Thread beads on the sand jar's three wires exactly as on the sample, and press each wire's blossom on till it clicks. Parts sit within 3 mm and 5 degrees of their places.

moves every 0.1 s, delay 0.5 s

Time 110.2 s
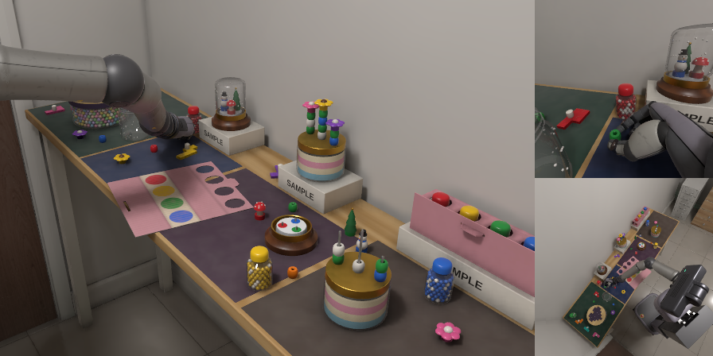C528 R435650592461566564586500552006t513525605i513551606m505537562r492534555e432580490

R500499499t500507499i501494499r500500498
R502495495m500500497r500500498
R506490489t500507498r500501498
R511483479500502500500i501493498
R515478469500505500500
R520473458500510500500
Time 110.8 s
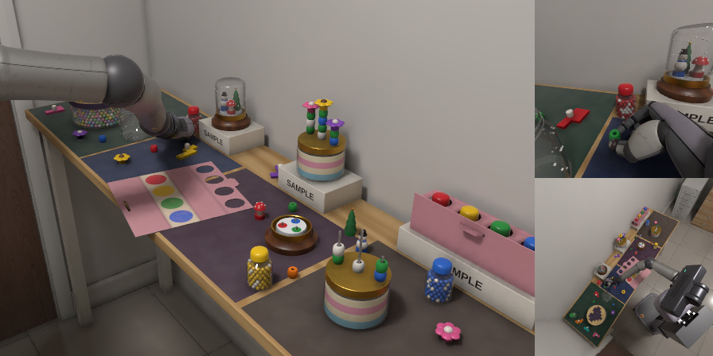C528 R435650592461566564586500552004t513526604i513550605m505537558r492534551e432580490

R524471448500515500500
R527469442500519500500e518467452
R528469438500522500500t500509498i501492497
R528470436500524500500t501510497i502490496m500501499r500501499
R527472436500525500500t501512497i502489496m500501498
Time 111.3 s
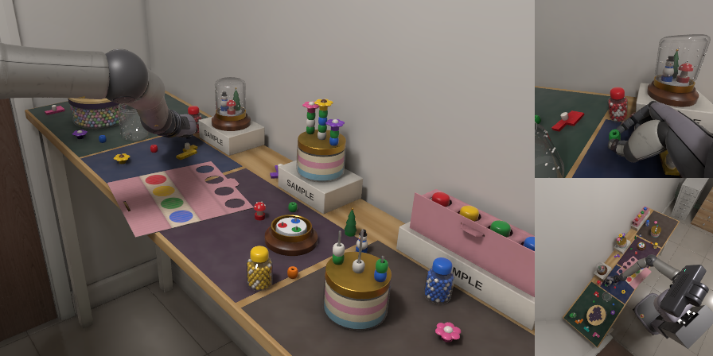C528 R439645586463566565587500549005t513526604i513551606m505537555r492535549e437574483

R527475438500526500500t501513496i502488496r500501499
R527477439500526500500t502515495i502487495
R526480441500527500500r500500499
R526482442500527500500
R525484443500527500500
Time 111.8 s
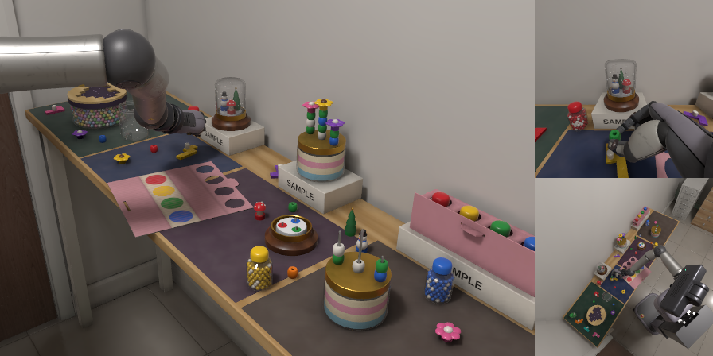C528 R451634564482566573597500524005t513526604i513550605m505537554r492536548e443561464

R525486444500526500500e495492466
R525488445500526500500e494495468
R524490445499526500500e493497471
R524491446499527500500t501512496i502488496
R524492446499527500500t500510497i501490497
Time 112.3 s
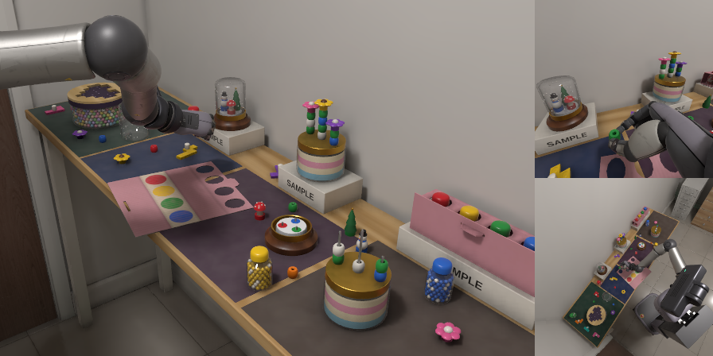C528 R462626543505566575600500493004t513527604i513550605m505538553r492536547e443555451

R525493447500527500500t500509497i501491497
R525494447500526500500t500508498i501492498
R525494447500526500500t501506499i501493498
R525494447500526500500m500500501r500500501
R525494447499527500500
